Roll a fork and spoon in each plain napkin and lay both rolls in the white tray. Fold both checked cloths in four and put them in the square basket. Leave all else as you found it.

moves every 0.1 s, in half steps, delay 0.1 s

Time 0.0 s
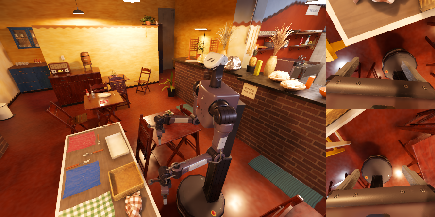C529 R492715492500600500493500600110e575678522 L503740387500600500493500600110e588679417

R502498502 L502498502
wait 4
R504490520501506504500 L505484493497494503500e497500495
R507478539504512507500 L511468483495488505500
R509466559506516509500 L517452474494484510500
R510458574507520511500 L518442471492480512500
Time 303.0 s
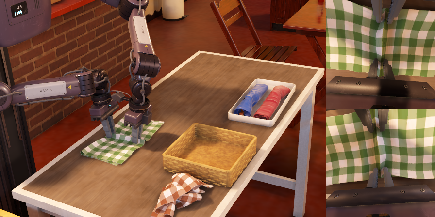C527 R436727644514599493454500411013e358660597 L459727633486599507546500589013e461623692

hold
hold
hold
R496502499500500500508 L497500501500500500508
hold
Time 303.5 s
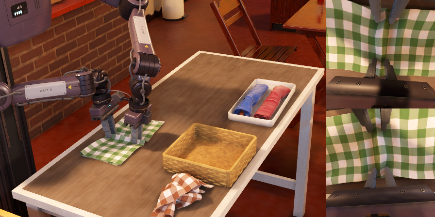C527 R436727644514599493454500411026e358660597 L459727633486599507546500589027e461623692

hold
hold
R498502499500500500508 L497500501502500501508
hold
hold
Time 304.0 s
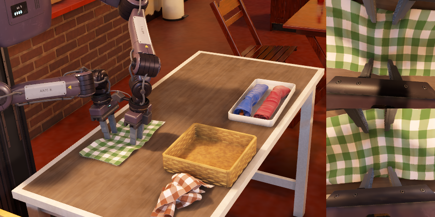C527 R436727644514599493454500411035e358660597 L459727633486599507546500589036e461623692

hold
R497502501500500500509 L498500499500500500508
hold
hold
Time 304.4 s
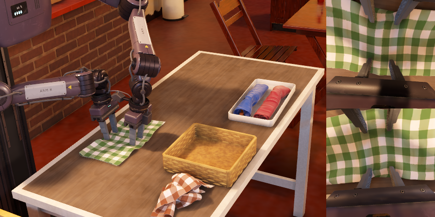C527 R436727644514599493454500411044e358660597 L459727633486599507546500589044e461623691

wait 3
R496490500 L500490500
R496478500 L500476500
R496464500 L500462500
R493456502 L500456500
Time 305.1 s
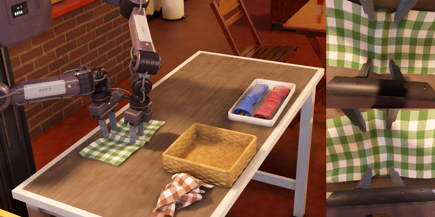C527 R436724644514599493454500411044e357661597 L459724633486599507546500589044e461622692

R488458498498496499500 L501458503500496500500
R485466494498490499497 L502466507500490500497
R478476490497480501500 L501476513498480499500
R471486485497470501500 L503484520498470499500
